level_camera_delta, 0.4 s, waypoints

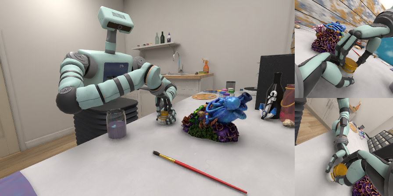R 63 198 645, 0 100 0, 68 0 73, 34, tips 12 15 104, 17 62 105, 2 63 105. L 63 233 640, -58 35 -74, -79 1 62, 37, tips 14 -14 104, 17 -63 105, 4 -65 106. Camera 254, -1 20 98, 100 4 0

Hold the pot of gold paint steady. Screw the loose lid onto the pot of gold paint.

R501503499500599500485t503531490i500480494m502487496 L501503501501500500484t502466489i499524493m500515496
